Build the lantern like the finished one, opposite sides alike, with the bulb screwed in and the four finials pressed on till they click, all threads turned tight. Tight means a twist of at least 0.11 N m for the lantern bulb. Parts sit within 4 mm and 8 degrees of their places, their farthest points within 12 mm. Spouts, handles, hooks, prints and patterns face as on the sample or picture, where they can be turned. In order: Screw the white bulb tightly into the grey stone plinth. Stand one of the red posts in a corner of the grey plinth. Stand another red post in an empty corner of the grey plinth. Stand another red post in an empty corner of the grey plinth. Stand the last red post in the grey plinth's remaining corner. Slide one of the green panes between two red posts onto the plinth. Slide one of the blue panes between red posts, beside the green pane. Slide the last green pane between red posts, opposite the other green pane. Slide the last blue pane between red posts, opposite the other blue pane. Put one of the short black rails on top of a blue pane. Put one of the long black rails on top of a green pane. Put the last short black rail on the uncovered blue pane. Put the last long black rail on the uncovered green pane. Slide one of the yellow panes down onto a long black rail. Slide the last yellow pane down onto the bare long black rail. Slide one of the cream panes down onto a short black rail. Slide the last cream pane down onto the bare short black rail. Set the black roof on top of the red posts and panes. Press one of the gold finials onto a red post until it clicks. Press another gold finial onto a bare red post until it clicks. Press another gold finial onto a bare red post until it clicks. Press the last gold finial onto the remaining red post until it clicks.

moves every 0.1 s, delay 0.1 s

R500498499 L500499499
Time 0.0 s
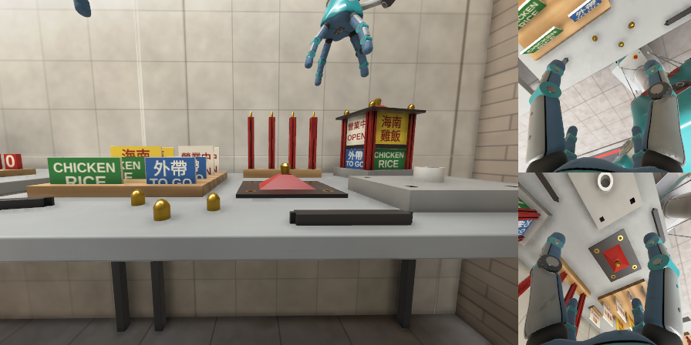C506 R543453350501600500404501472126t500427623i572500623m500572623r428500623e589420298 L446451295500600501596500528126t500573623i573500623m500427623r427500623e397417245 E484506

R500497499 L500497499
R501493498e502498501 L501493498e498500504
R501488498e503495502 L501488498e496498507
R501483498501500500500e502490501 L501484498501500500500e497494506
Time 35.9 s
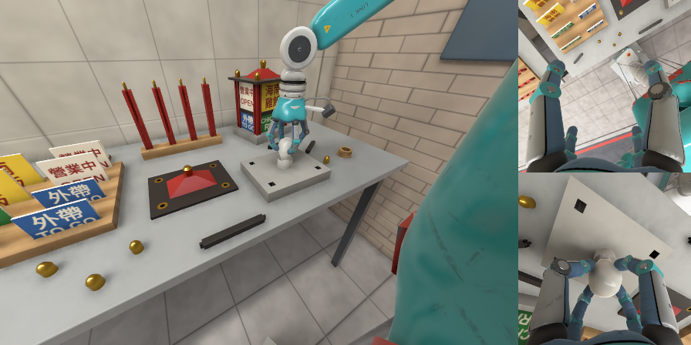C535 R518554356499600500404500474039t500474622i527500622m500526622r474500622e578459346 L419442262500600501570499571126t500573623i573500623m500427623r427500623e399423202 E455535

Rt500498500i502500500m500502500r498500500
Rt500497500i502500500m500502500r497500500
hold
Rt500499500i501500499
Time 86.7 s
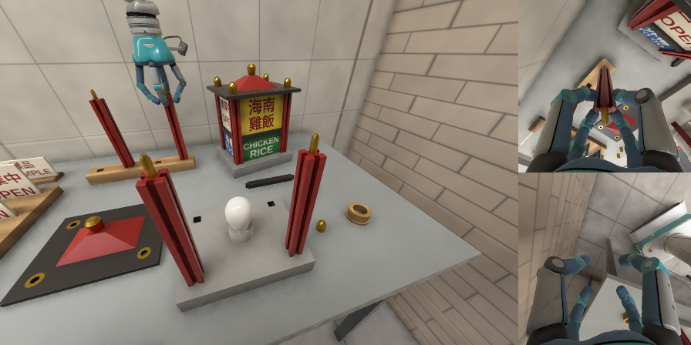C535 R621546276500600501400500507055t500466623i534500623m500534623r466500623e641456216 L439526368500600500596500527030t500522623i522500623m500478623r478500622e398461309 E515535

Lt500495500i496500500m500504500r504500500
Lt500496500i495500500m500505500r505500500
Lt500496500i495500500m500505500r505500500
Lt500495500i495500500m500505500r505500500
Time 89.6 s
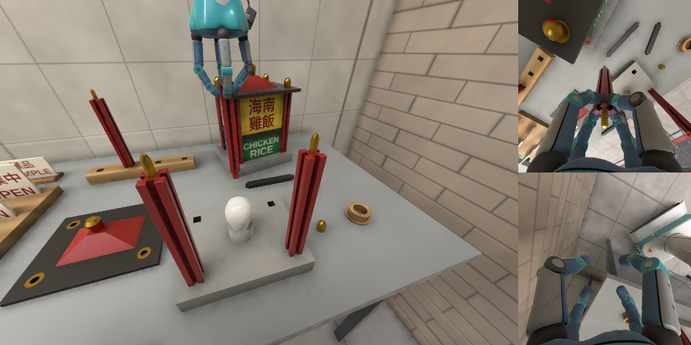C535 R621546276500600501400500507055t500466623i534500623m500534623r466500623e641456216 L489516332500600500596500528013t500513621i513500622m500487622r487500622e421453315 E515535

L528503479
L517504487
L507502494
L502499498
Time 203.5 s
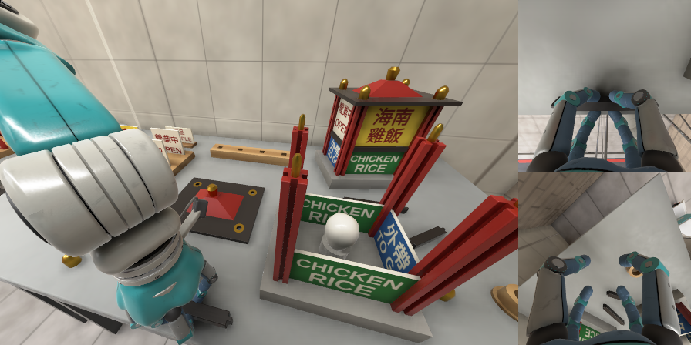C535 R620546276500600501400500507055t500466623i534500623m500534623r466500623e641456216 L473574274500600500585500553022t500518622i518500623m500483622r483500622e417495312 E515535

L501482500e502487504
L505469500e506479507
L510458499e511474508
L513452499e515471507
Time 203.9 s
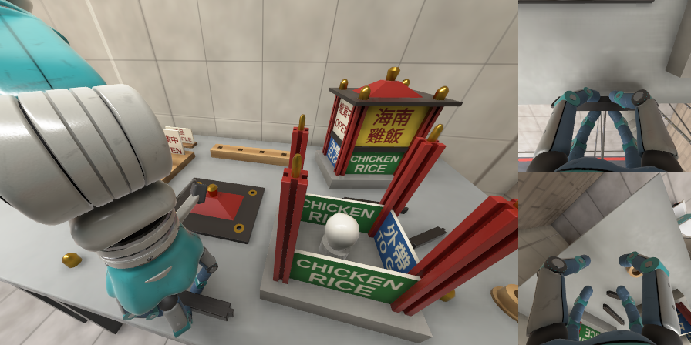C535 R620546276500600500400500507055t500466623i534500623m500534623r466500623e641456216 L476562274500600500585500553022t500518622i518500623m500483622r483500622e420487314 E515535

L516449498e517468507
L517449498e519466505
L518449499501500501500
L518449499
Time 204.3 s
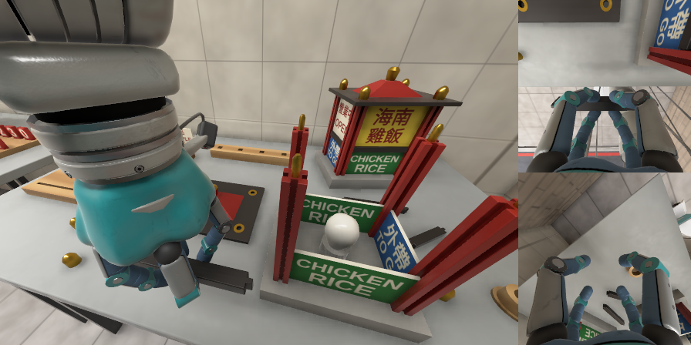C535 R620546276500600501400500507055t500466623i534500623m500534623r466500623e641456216 L483540274500600500585500553022t500518622i518500622m500483622r483500622e427472317 E515535

L518449499
L520450499
L524452500
L531457501
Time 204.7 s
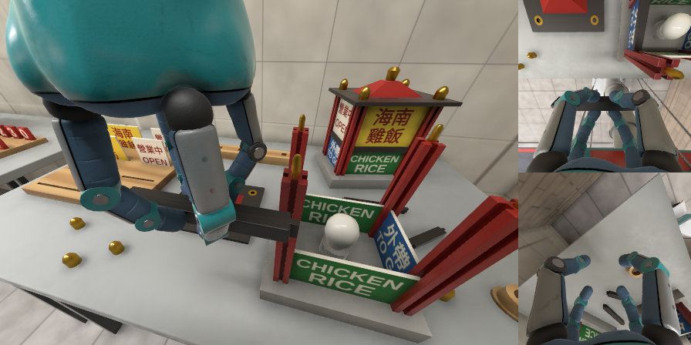C535 R620546276500600501400500507055t500466623i534500623m500534623r466500623e641456216 L493519274500600500585500553022t500518622i518500622m500483622r483500622e435458316 E515535

L538465502
L546479504
L551493505
L550503506i488501494m501511495r511501495
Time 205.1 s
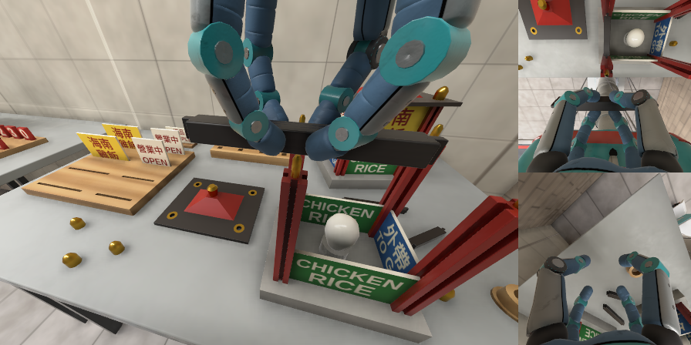C535 R620546276500600501400500507055t500466623i534500623m500534623r466500623e641456216 L512509275499600499585501553022t500518622i518500622m500483622r483500622e450452313 E515535

L545507506501501499500
L534507504
L522506503
L510503501
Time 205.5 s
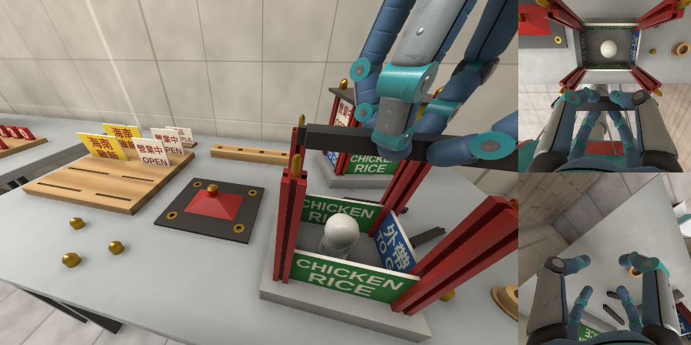C535 R620546276500600501400500507055t500466623i534500623m500534623r466500623e641456216 L527512278500600500585500553022t500518622i518500622m500483622r483500622e462455309 E515535

hold
hold
hold
L499501499
L499503498499501500500t500492496i488501495m501511495r511501495
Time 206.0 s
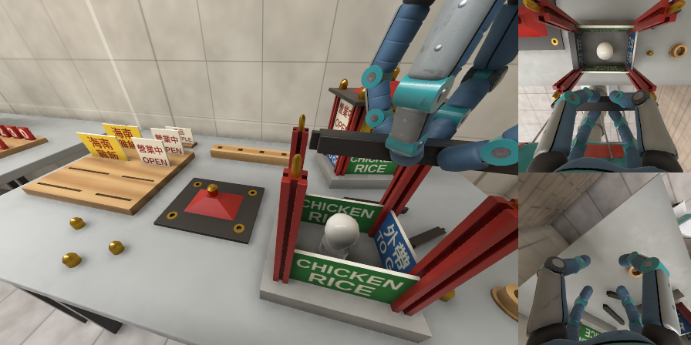C535 R620546276500600501400500507055t500466623i534500623m500534623r466500623e641456216 L527513278500600500585500553022t500518622i518500622m500483622r483500622e463455309 E515535

L499504498i488501495m501511495r511501495
L500504498i488501495m501511495r511501495
L500505499i488501494m501511495r511501495
L500505499i488501494m501511495r511501495
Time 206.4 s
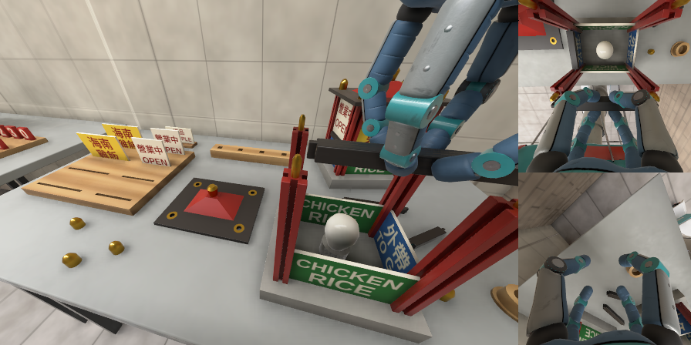C535 R620546276500600501400500507055t500466623i534500623m500534623r466500623e641456216 L527515277500600499586500552021t500518622i518500623m500483623r483500622e463457309 E515535

L499505499i488501494m501511495r511501495
L499504499i488501494m501511495r511501495
L500504499i488501494m502511495r511501495
L500504499i488501495m502511495r511501495
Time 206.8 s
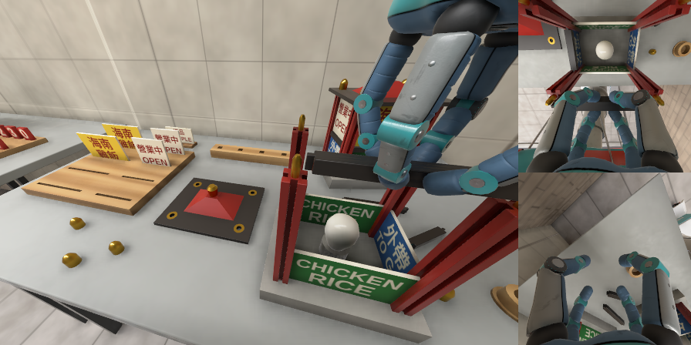C535 R620546276500600501400500507055t500466623i534500623m500534623r466500623e641456216 L527518277500600499586500552021t500518622i517500622m500483623r483500622e463458309 E515535

L500504499i488501495m502511495r511501495
L500505499i488501495m502511495r511501495
L500505499i488501494m502511495r511501495
L500504500i488501494m502511495r511501495
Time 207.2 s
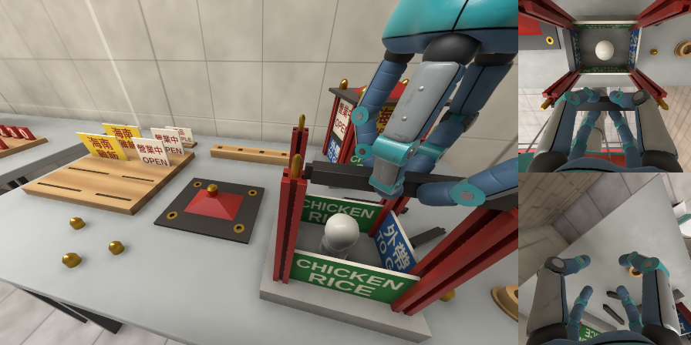C535 R620546276500600501400500507055t500466623i534500623m500534623r466500623e641456216 L527520277500600500586500552021t500518622i518500623m500483623r483500622e463460310 E515535

Li488501494m502511495r511501495
L499500499i488501494m502511495r511501495
Li488501494m502511495r511501495
Li488501494m502511495r511501495
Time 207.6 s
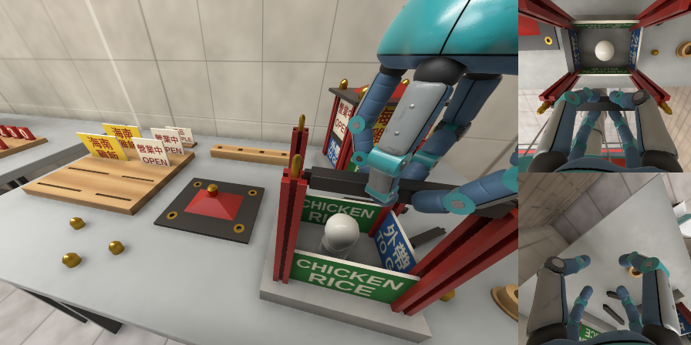C535 R620546276500600501400500507055t500466623i534500623m500534623r466500623e641456216 L527521277500600500586500552021t500518622i517500622m500483623r483500622e463460310 E515535

L500500499i488501495m502511495r511501495
L500507499i488501495m502511495r511501495
L500515500i488501495m502511495r511501495
L500524500i488501494m502511495r510501495
L500531500i488501494m502511495r510501495
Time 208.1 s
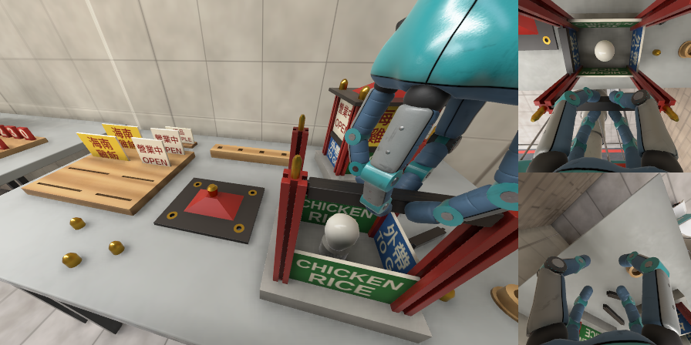C535 R620546276500600501400500507055t500466623i534500623m500534623r466500623e641456216 L527526277500600500586500552021t500518622i518500622m500483623r483500622e463464310 E515535

L500534500i488501494m502511495r510501495
L500534500i488501494m502511495r511501495
L500529500i488501494m502511495r511501495
L500523499i488501494m502511495r511501495
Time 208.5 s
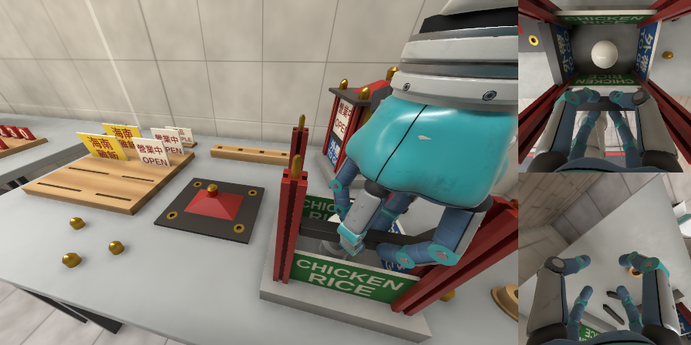C535 R620546276500600501400500507055t500466623i534500623m500534623r466500623e641456216 L527542278500600500586500552021t500518622i517500622m500483623r483500622e465473309 E515535

L499516499i488501494m502511495r510501495
L500511500500499499500i488501494m502511495r510501495
L500506500i488501494m502511495r510501495
L500501499500500500500i488501494m502511495r510501495
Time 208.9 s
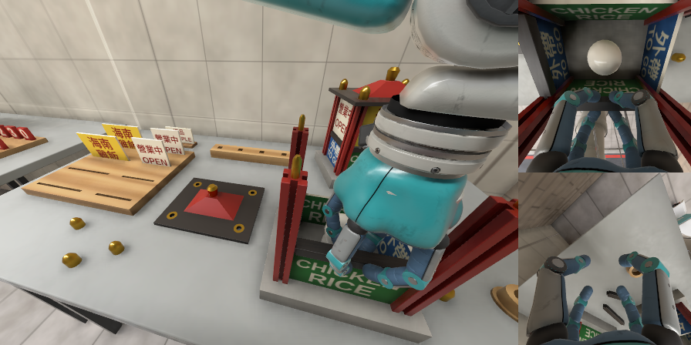C535 R620546276500600501400500507055t500466623i534500623m500534623r466500623e641456216 L527548278500600500585500552021t500518622i517500622m500483623r483500622e465476309 E515535

Li488501495m502511495r511501496
Li488501495m502511495r511501496
Lt500494497i491501496m501508497r508501497
Lt500498499i497500499m501503499r503500499
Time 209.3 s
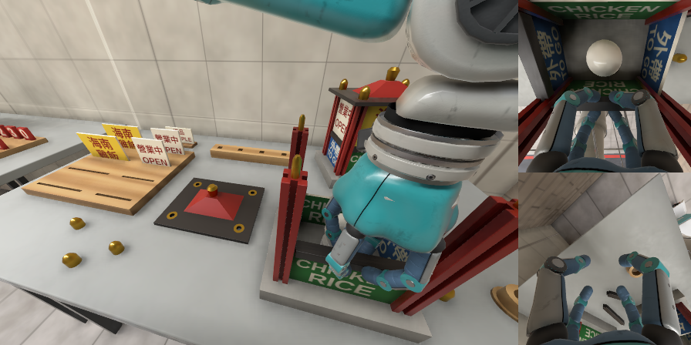C535 R620546276500600501400500507055t500466623i534500623m500534623r466500623e641456216 L527549278500600500585500552021t500518622i517500622m500483623r483500623e465476309 E515535

Lt500501500i501500500m500499500r499500500
L499499500t500502500i502500500m500498500r498500500
Lt500503500i503500500m500497500r497500500
Lt500504500i504500500m500496500r496500500
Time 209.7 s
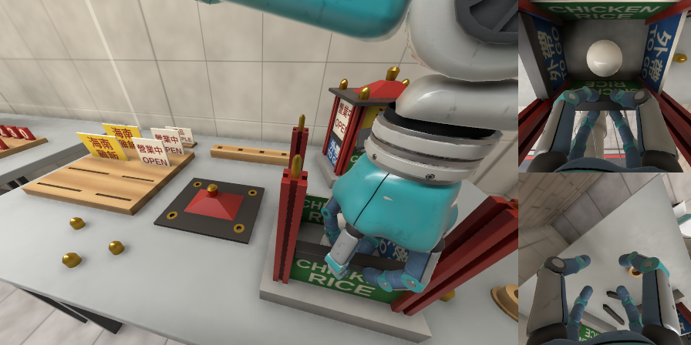C535 R620546276500600501400500507055t500466623i534500623m500534623r466500623e641456216 L527549278500600500585500552027t500520622i520500623m500480623r480500623e465476309 E515535

L500499499r496500500
Lt500501500m500497500
Lt500501500i502500500m500497500r498500500
Lt500501501i502500500r498500500
R499499500t500503500i496500500m500496500r504500500 L500497499t500502501
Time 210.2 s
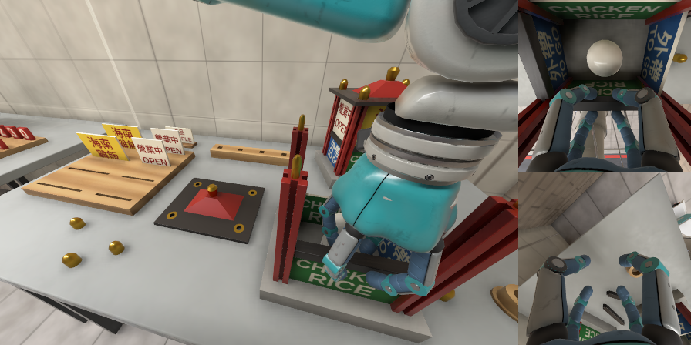C535 R620546276500600501400500507055t500466623i534500623m500534623r466500623e641456216 L527549278500600500585500552034t500523623i524500623m500476623r476500623e465476309 E515535

R494501502t500504500r505500500 L500491499
R489503504500498500500i496500500m500496500 L499482500r499500500
R490503504500492500500t500504500i496500500m500496500r504500500 L499469500i501500500e498478502
R494501502500487500500t500504500i496500500r503500500 L499457500
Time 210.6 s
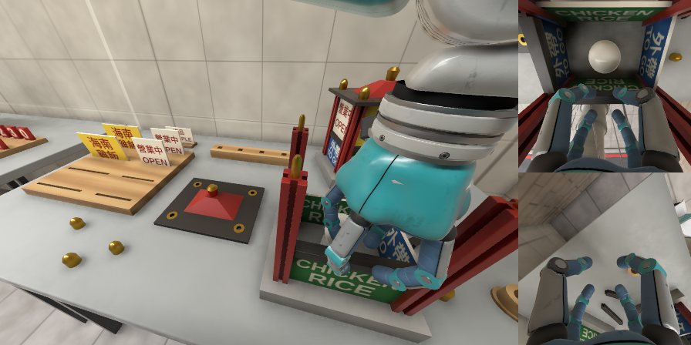C535 R617547277500600500400500502047t500470623i530500623m500530623r470500623e641457219 L527542278500600499585500552036t500525623i525500623m500475623r475500623e464471309 E515535

R496500501500483500500i495500499m500495499r506500499 L498450500
R495501501500482500500i498500500m500498500r502500500 L495448501
R495501502500481500500t500504499i493500498m500493498r507500498 L489450502500497501500
R495501502501481500500t500499501i501500501m500501501r499500501 L481456503500492501500
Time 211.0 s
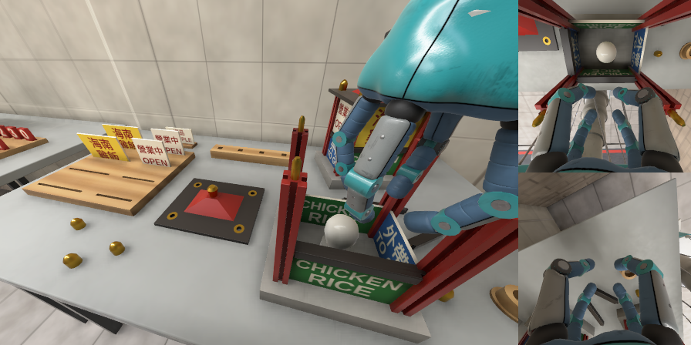C535 R615548278500600500402500479040t500473622i527500622m500527622r474500623e640458220 L526523278501600499585500553036t500525623i525500623m500475623r475500623e462462310 E515535

R494501502501482499500t500499501i501500501 L467469505500487500500
R493502502500482499500m500503501 L455480508500484500500
R492502502500481500500 L449486510500483501500
R492502503500481500500r499500500 L449487510500484501500
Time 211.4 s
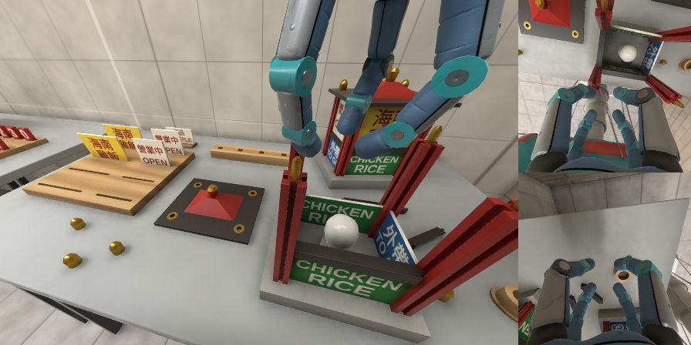C535 R612550279500600501414500450041t500473623i527500623m500527623r473500623e640459223 L508510282501600500571500571036t500525623i525500623m500475623r475500623e443452314 E515535

R492503503500482500500 L449489509500486501500
R492503503500482500500 L449490509500486501500
R491503503500481500500 L453491508500485500500
R491503503500481499500 L458492507500483500500
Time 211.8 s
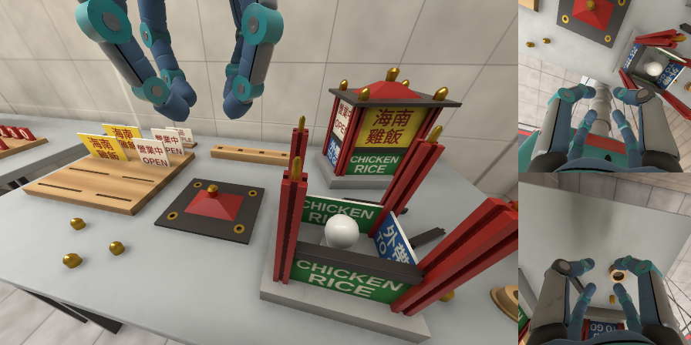C535 R609552281499600500431500427041t500473623i527500623m500527623r473500623e639461226 L486506286501600500553500585036t500525623i525500623m500475623r475500623e419449313 E515535

R492503503500482499500e496500511 L458493507500482501500
R492503503500482500500 L456493508500482501500
R491502504500482500500 L453493509500482501500
R491502503501482500500 L451493509500482500500
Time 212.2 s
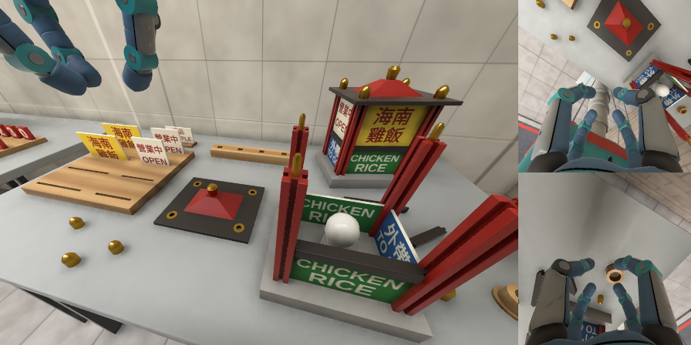C535 R605553283500600500453500411041t500473623i527500623m500527623r473500623e638461230 L467503290500600500528500596036t500525623i525500623m500475623r475500623e396447305 E515535

R491503503501481500500 L449493509500482500500e442495458
R491503503500481500500 L449493509500482501500e445493452
R491503503500482500500 L449493509500482501500
R492504503500482500500 L449494510500482500500
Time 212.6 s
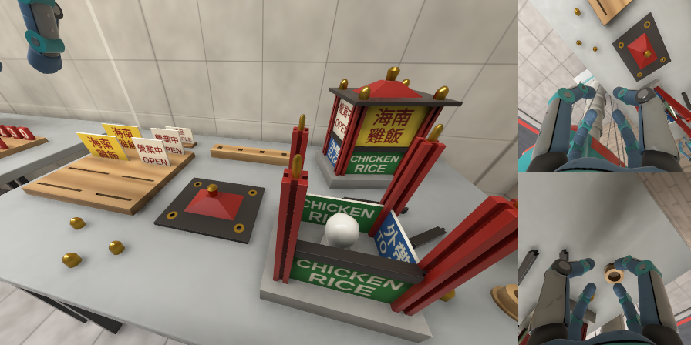C535 R602555284500600500480500402041t500473623i527500623m500527623r473500623e637462234 L444501294500600500502500600036t500525623i525500623m500475623r475500623e372445284 E515535

R491503504500481500500 L449493510500482500500
R491503504500481500500 L450493510500482501500
R492503504500482500500 L456493509500483501500
R492503503500482500500 L464495507501485501500
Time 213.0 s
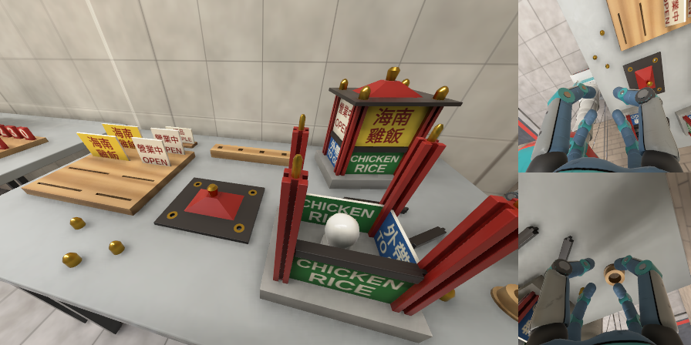C535 R598557286500600500508500400041t500473623i527500623m500527623r473500623e635464238 L423498298500600500475501597036t500525623i525500623m500475623r475500623e361444261 E515535

R492503503500482500500 L474497505501491500500
R492503503501482500500 L482498504500496500500
R492503504501481500500 L491499502
R491504503500481500500e494501511
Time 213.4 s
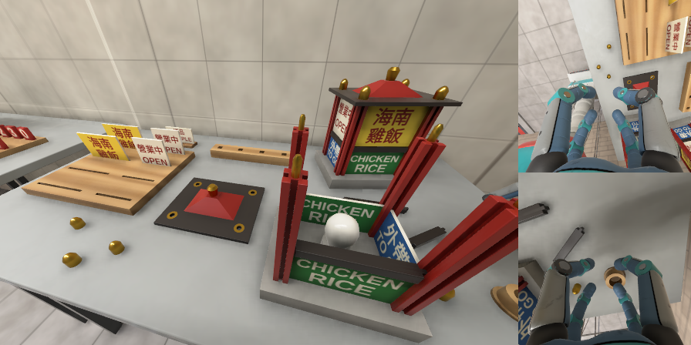C535 R594559288500600501535501406041t500473623i527500623m500527623r473500623e634466241 L414498300500600500467500594036t500525623i525500623m500475623r475500623e359443253 E515535

R491504503500482500500
R492502503500482500500
R493502503500481499500
R494502503500481499500
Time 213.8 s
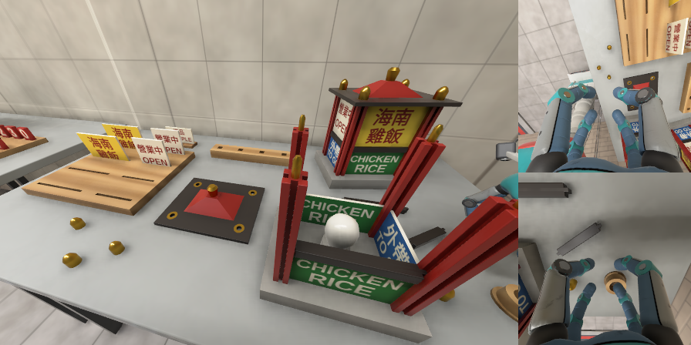C535 R591561289500600500560500420041t500473623i527500623m500527623r473500623e631467245 L414498300500600500467500594036t500525623i525500623m500475623r475500623e359443253 E515535

R494502502500482500500
R495502502500482500500
R495501501500482500500
R495501501500482500500
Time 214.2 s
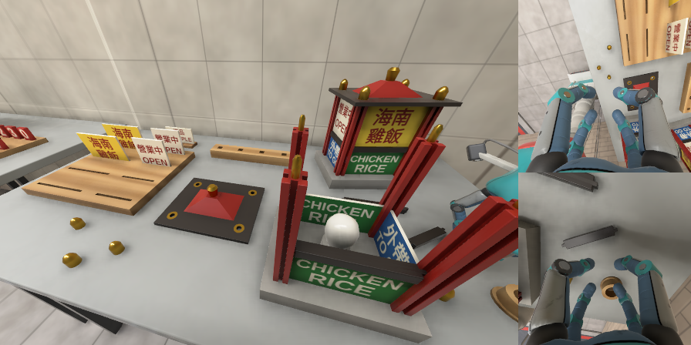C535 R588562290500600500579500439041t500473623i527500623m500527623r473500623e630468247 L414498300500600500467500594036t500525623i525500623m500475623r475500623e359443253 E515535

R496501502500482500500
R496501502500484500500
R492504503500490500500
R488506505
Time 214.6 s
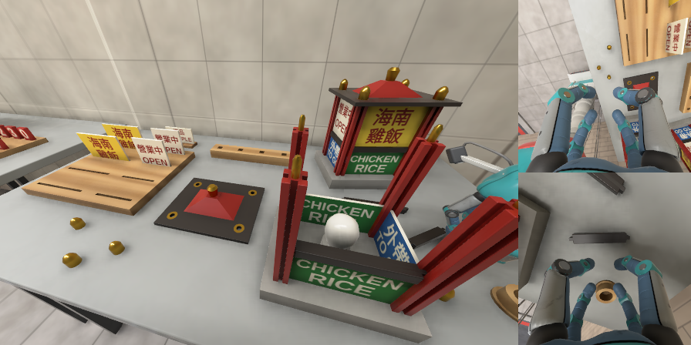C535 R586563292500600500591500458041t500473623i527500623m500527623r473500623e628469249 L414498300500600500467500594036t500525623i525500623m500475623r475500623e359443254 E515535

R491504503
hold
hold
hold
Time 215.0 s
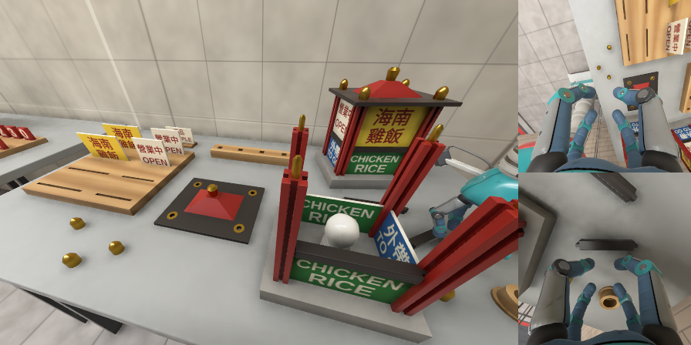C535 R584565292500600500591500459041t500473623i527500623m500527623r473500623e627470251 L414498300500600500467500594036t500525623i525500623m500475623r475500623e359443253 E515535

hold
R498503507
R497507514e491506511
R495513518500501500500e487509515
R495516518
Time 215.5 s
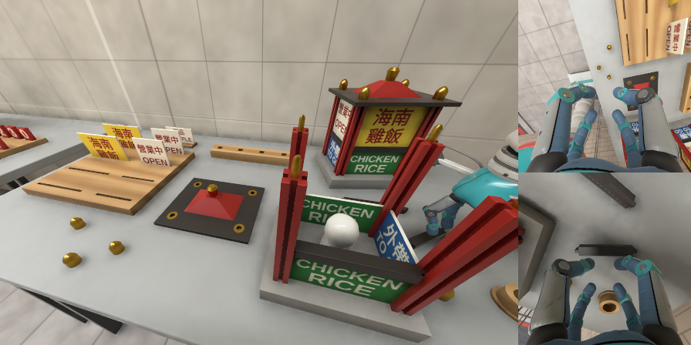C535 R583567296500600500591500458041t500473623i527500623m500527623r473500623e624473255 L414498300500600500467500594036t500525623i525500623m500475623r475500623e359443253 E515535

R497518511
R499516504
R500509500501500500500
hold
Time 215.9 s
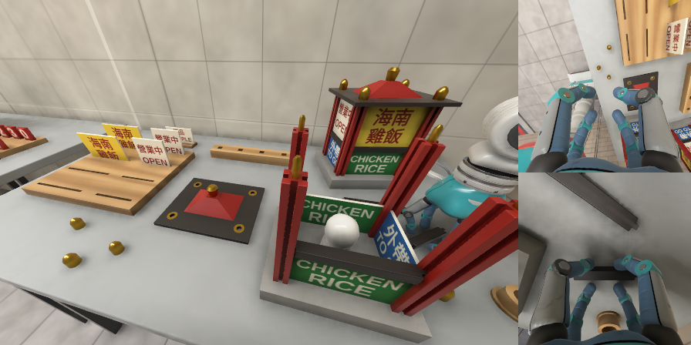C535 R582575301500600500591500458041t500473623i527500623m500527623r473500623e621478257 L414498300500600500467500594036t500525623i525500623m500475623r475500623e359443253 E515535

R500499499
Rt500505500i496500500m500496500r505500500
Ri495500500
Rt500506500i495500500m500495500r505500500
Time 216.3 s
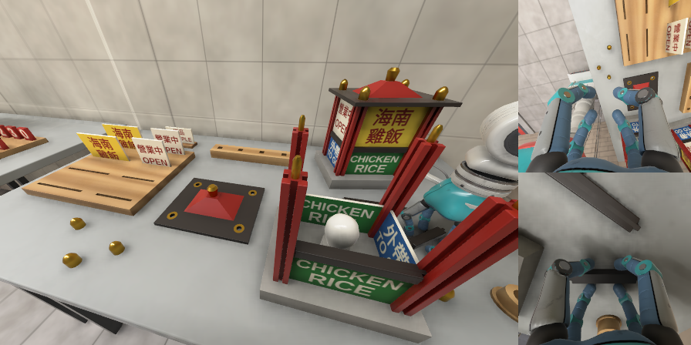C535 R582575301500600500591500458038t500475623i525500623m500526623r475500623e621478257 L414498300500600500467500594036t500525623i525500623m500475623r475500623e359443253 E515535

Rt500506500i495500500m500495500r506500500
Rt500505500i495500500m500495500r506500500
Rt500506500i495500500m500495500r506500500
Rt500501500i495500500m500495500r501500500
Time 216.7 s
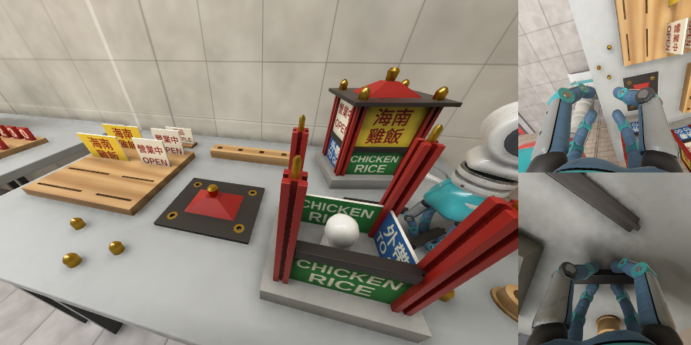C535 R582575300500600500591500458026t500481624i520500623m500521623r480500624e621478257 L414498300500600500467500594036t500525623i525500623m500475623r475500623e359443253 E515535

Rt500502499i498500499m500498499r503500498
Rt500505497i493500497m500494497r509500496
Rt500509496i489500494m500489495r514500494
Rt500510495i486500493m500487494r515500493
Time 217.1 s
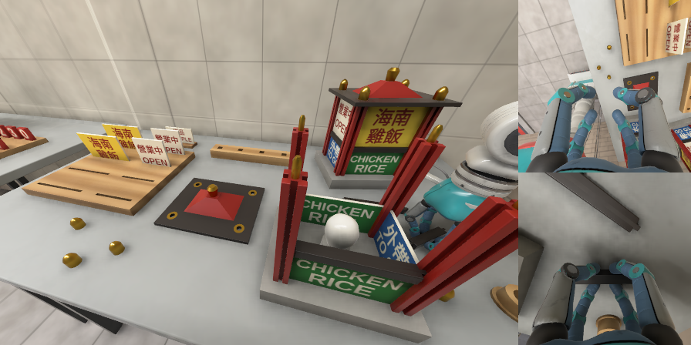C535 R582575301500600500591500458023t500483623i518500623m500519623r482500623e621478257 L414498300500600500467500594036t500525623i525500623m500475623r475500623e359443253 E515535

Ri487500494
hold
Ri488500495
hold
R500497500
